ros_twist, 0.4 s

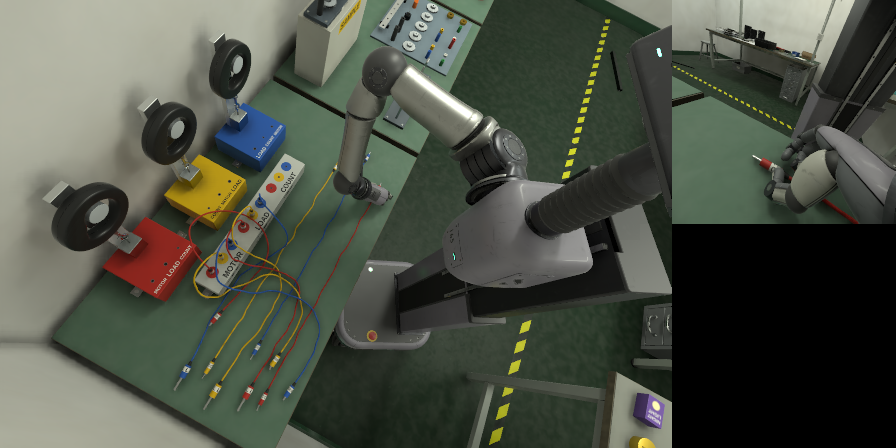R 195 -265 6, -22 -48 -85, -91 41 1, 5, tips 15 26 89, 15 52 90, 5 36 62, -8 34 55. Base. Camera 474 205 891, -15 -36 -92, -99 -2 17

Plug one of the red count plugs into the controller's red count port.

twist: {linear: {x: -0.003, y: -0.003, z: -0.011}, angular: {x: 0.00, y: -0.02, z: -0.01}}
gripper: {position: 0.010}
thumb: {thumb_x: 0.001, thumb_y: 0.000, thumb_z: -0.001}
index: {index_x: -0.002, index_y: 0.001, index_z: 0.000}
middle: {middle_x: 0.000, middle_y: 0.000, middle_z: 0.000}
ring: {ring_x: 0.000, ring_y: 0.000, ring_z: 0.003}
cmd_vel: {linear: {x: 0.000, y: 0.000}, angular: {z: 0.000}}
